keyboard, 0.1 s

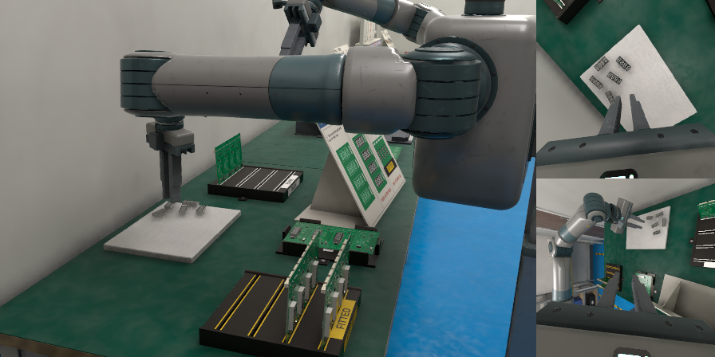R 40 149 1336, -31 71 -64, 31 71 63, 30. L -224 437 1233, -3 100 6, 68 6 -73, 20. Base. Camera 516, 0 30 95, 100 -1 0

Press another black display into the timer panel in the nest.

L> a7 f4 w4 q3
